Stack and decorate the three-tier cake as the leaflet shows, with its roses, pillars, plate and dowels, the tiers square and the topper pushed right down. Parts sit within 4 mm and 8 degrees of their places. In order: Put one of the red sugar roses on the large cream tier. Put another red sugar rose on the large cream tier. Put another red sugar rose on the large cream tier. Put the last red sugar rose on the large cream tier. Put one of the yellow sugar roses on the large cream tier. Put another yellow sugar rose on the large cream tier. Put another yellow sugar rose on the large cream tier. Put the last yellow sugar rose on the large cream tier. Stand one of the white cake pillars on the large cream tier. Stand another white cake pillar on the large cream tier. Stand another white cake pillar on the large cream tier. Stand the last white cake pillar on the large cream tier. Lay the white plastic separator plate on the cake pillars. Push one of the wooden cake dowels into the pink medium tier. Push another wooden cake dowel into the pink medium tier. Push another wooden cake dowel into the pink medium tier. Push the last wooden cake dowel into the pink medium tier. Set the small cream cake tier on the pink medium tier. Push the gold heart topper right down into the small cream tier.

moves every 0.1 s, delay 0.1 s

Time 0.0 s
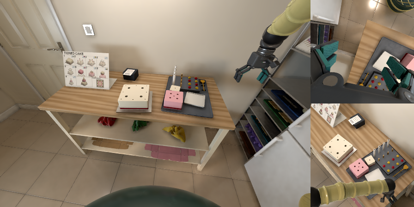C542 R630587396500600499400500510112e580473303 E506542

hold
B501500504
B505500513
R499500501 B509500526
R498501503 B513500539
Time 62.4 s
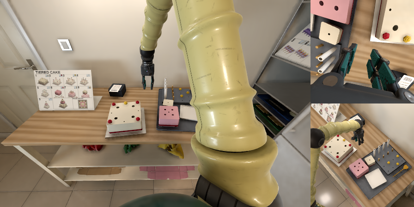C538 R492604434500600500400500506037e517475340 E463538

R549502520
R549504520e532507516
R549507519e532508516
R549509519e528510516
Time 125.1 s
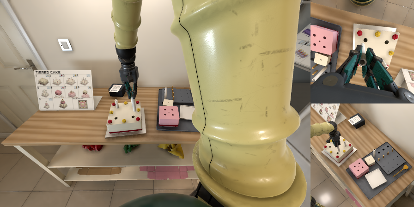C538 R469593386501600500400501506012e504460300 E463538

R498510498
hold
hold
hold
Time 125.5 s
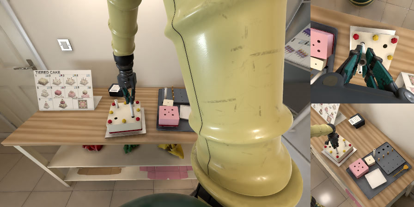C538 R467598384500600500400500506012e502461301 E463538

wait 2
R500500500
hold
R500500501
hold
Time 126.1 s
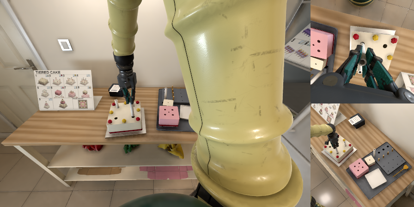C538 R467598384500600500400500506012e502461301 E463538

R500500500
R500500499
R500503499
R499507498
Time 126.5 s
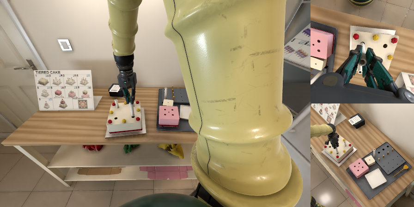C538 R467598384500600500400500506012e502461301 E463538

R499510498
R499510499
R500513499
R501519499
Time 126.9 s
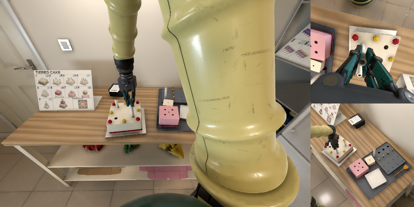C538 R467603384500600500400500506012e501462303 E463538

R500525500
R500530500
R500529500
R500524500
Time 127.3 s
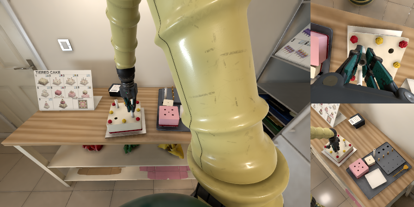C538 R467615384500600499400500506012e498465310 E463538

R500515499501500500521
R500506499
hold
hold
